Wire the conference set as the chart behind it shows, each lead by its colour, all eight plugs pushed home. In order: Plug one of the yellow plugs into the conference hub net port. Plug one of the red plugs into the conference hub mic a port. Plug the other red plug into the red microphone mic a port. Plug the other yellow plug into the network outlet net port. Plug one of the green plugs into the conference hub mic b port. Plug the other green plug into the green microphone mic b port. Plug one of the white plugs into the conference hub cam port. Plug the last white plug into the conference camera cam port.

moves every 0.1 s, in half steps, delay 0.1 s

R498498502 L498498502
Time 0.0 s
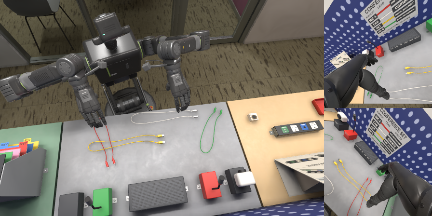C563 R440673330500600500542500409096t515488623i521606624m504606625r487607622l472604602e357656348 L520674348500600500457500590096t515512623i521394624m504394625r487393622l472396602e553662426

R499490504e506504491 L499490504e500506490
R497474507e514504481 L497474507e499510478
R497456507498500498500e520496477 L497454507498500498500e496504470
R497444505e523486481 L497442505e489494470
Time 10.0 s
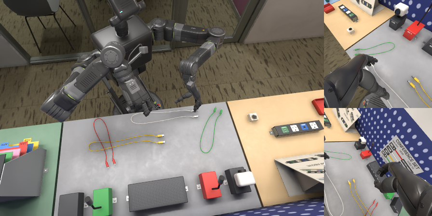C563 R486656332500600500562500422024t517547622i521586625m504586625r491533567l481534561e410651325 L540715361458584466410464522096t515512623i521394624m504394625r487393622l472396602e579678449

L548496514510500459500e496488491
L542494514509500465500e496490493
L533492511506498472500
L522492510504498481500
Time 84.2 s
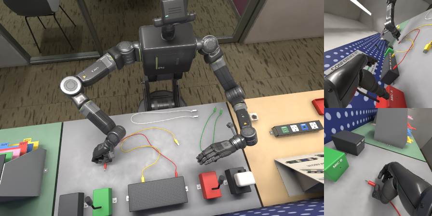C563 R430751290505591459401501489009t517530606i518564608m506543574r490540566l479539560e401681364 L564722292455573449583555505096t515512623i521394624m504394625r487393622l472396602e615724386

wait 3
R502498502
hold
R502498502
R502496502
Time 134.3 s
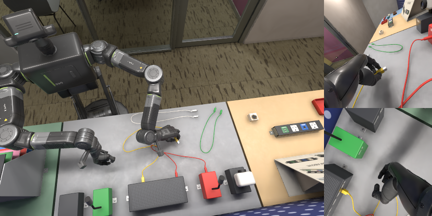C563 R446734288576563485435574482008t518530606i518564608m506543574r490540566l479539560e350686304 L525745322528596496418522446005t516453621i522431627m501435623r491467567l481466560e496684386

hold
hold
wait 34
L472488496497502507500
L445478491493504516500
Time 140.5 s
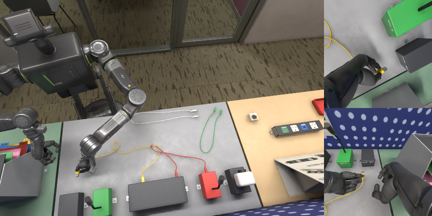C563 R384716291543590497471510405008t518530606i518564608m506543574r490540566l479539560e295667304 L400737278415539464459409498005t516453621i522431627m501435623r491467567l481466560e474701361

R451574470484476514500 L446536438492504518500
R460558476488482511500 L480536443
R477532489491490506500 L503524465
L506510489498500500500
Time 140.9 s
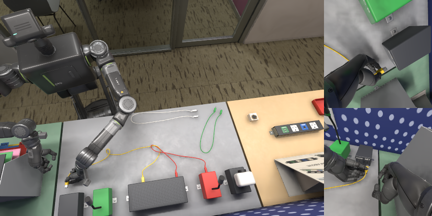C563 R374730285536593494485499401008t518530606i518564608m506543574r490540566l479539560e284675308 L390744266411527464470405503005t516453621i522431627m501435623r491467567l481466560e461708355

hold
R503496503500500500500
hold
hold
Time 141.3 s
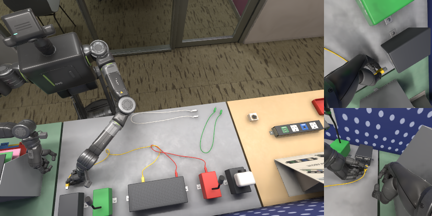C563 R374731285536593493486498401008t518530606i518564608m506543574r490540566l479539560e282676308 L390744265411527464470405504005t516453621i522431627m501435623r491467567l481466560e460709355

hold
hold
R505498503 L505496503
hold
hold
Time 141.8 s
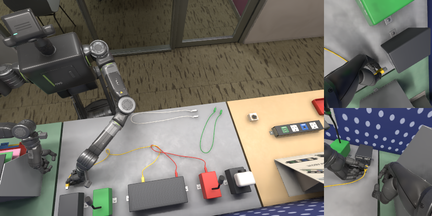C563 R374731285536593493486498401008t518530606i518564608m506543574r490540566l479539560e282676308 L391744265411527464470405504005t516453621i522431627m501435623r491467567l481466560e460709355

hold
hold
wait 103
L503500487505496503500
L508502472509494506500
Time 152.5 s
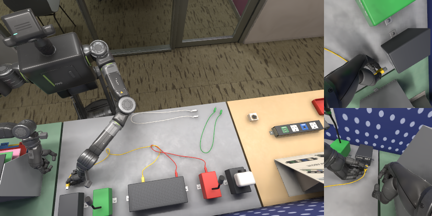C563 R375731285536593493486498401008t518530606i518564608m506543574r490540566l479539560e283676308 L391744265411527464470405504005t516453621i522431627m501435623r491467567l481466560e460709355

L506500472
L504498483504498501500
L503498493
L503496495
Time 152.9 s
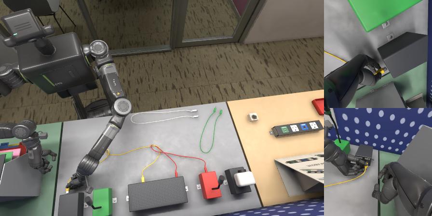C563 R374731285536593493486498401008t518530606i518564608m506543574r490540566l479539560e283676308 L392745260411527463472404498005t516453621i522431627m501435623r491467567l481466560e455707352

L503498495
L503498493
L501498496
L501496496t503493498
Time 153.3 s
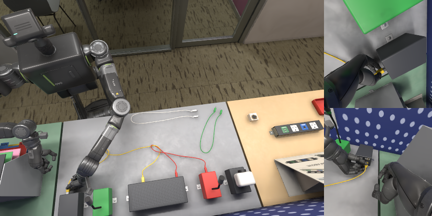C563 R375731285536593493486498401008t518530606i518564608m506543574r490540566l479539560e283676308 L392745258411527463472404498005t515453621i521431627m501435623r491467567l481466560e453707351

L503496495t505490496
Lt506486494
Lt506480491
Lt505476487
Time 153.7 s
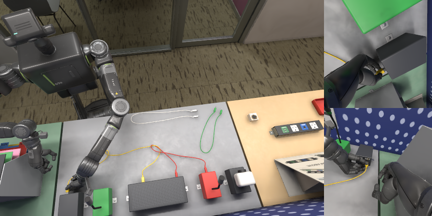C563 R375731285536593493486498401008t518530606i518564608m506543574r490540566l479539560e283676308 L392745258411527464472404498005t518455622i521432627m501437623r491467567l481466560e452707351

Lt505472484
hold
L505498495
L505498495
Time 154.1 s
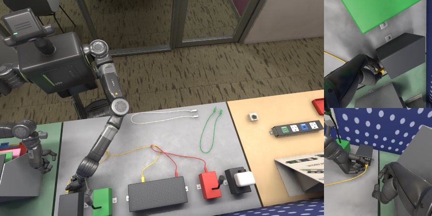C563 R374731285536593493486498401008t518530606i518564608m506543574r490540566l479539560e283676308 L392745258411527464472404498004t518453622i521431627m501436623r491467567l481466560e452707350

L505498495
L505498495
L505498493
L507498492
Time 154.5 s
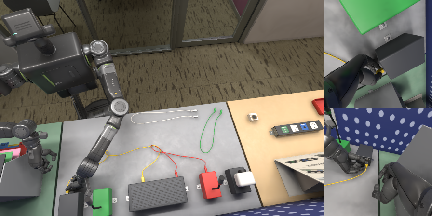C563 R374731285536593493486498401008t518530606i518564608m506543574r490540566l479539560e283676308 L392745257411527464472404498004t518453622i521431627m501436623r491467567l481466560e451706350

L506498491
L506498491
L506498491
L506498491
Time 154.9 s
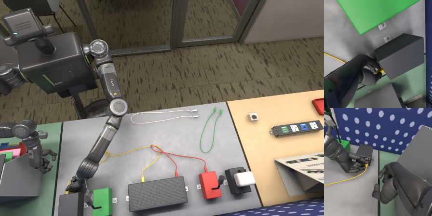C563 R374731285536593493486498401008t518530606i518564608m506543574r490540566l479539560e283676308 L392745257411527464472404498004t517453621i521431627m501436623r491467567l481466560e450706350

L508498488
L508498488
L507498486t501495498
Lt502493496
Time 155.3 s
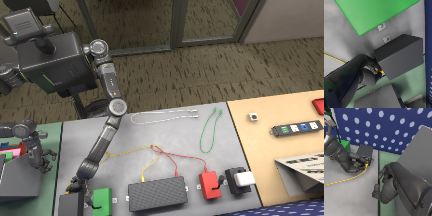C563 R374731285536593493486498401008t518530606i518564608m506543574r490540566l479539560e283676308 L392745256411527464472404498005t517453621i521431627m501435623r491467567l481466560e450706349

L506498491t502489494
L504494491t504482491
Lt505477488
Lt506472486
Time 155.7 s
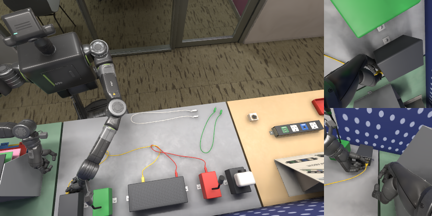C563 R375731285536593493486498401008t518530606i518564608m506543574r490540566l479539560e283676308 L393746256411527464472404497005t516455622i521433627m501437622r491467567l481466560e449706349

hold
hold
L503498497
L503498503
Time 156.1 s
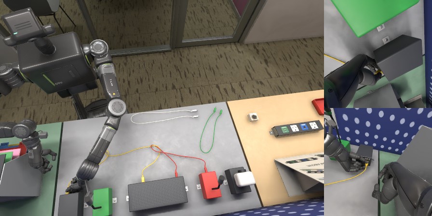C563 R375731285536593493486498401008t518530606i518564608m506543574r490540566l479539560e283676308 L393745256411527464472404498005t516453622i521431627m501435623r491467567l481466560e449705349

L501500504
L503500503
hold
Lt501493496
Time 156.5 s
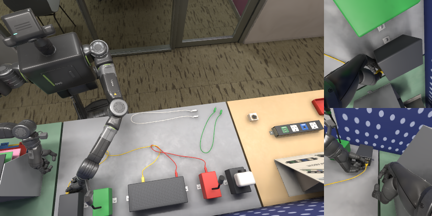C563 R375731285536593493486498401008t518530606i518564608m506543574r490540566l479539560e283676308 L392745256411527463472404498005t517453622i522431627m501435623r491467567l481466560e450706349

Lt501490494
L502498502t500493496i500485500m499490499
Lt499490495m500490499
Lt499488496i499482501m501491499
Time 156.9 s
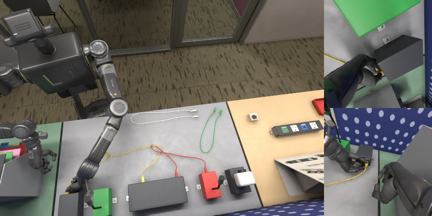C563 R375731285536593493486498401008t518530606i518564608m506543574r490540566l479539560e283676308 L392745256411527463472404498009t516454621i522427627m501432622r491467567l481466560e451706350

Lt500489497i500488500m500488500
R502498502 Lt501491499i500497500m498487501
Lt502494499i501502500m498488501
Lt503498500i501504500m496486500
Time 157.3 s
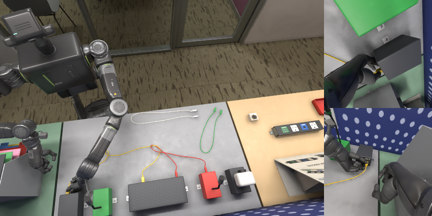C563 R375731285536593493486498401008t518530606i518564608m506543574r490540566l479539560e283676308 L392744256411526463472404499018t515449621i521413628m501419622r491467567l481466560e450706349

Lt504502500m496486500
Lt505506499i500502500m495486499
Lt503515501m496488498
Lt499506500m497489497
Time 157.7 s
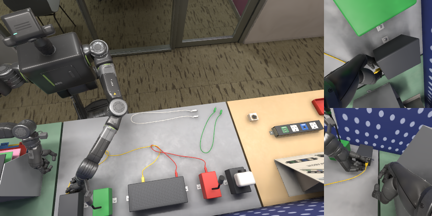C563 R375731285536593493486498401008t518530606i518564608m506543574r490540566l479539560e283676308 L392744255411527463472404499021t519450621i522416628m499414623r491467567l481466560e450705349

Lt497500501m499490497
Lt497494500m501491498
L506510507m503493499
L517506513m503494500
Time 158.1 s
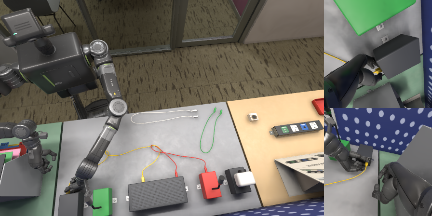C563 R375731285536593493486498401008t518530606i518564608m506543574r490540566l479539560e283676308 L392744256411527463472404499025t517454622i522417628m499413621r491467567l481466560e450705349

L529498522m503495501
L536486533m501496502
L528470545m498498503
L512450559m497503502
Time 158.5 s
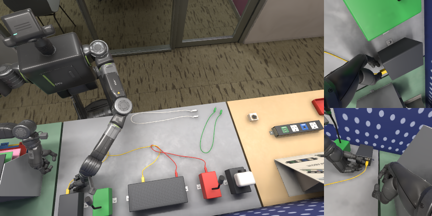C563 R375731285536593493486498401008t518530606i518564608m506543574r490540566l479539560e283676308 L397742260411527463471404498025t517453622i522417628m502409623r491467567l481466560e456706352

L499438564i499499499m500505501
L495454546i499498499m503504501
L496480521i499498499
Li500499499
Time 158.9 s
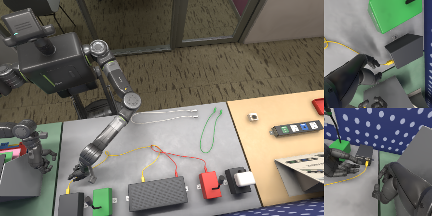C563 R375731285536593493486498401008t518530606i518564608m506543574r490540566l479539560e283676308 L397733269411527463471404498024t517453622i521416627m502414625r491467567l481466560e467704357

Lm501501500
hold
B500502500
B500507498
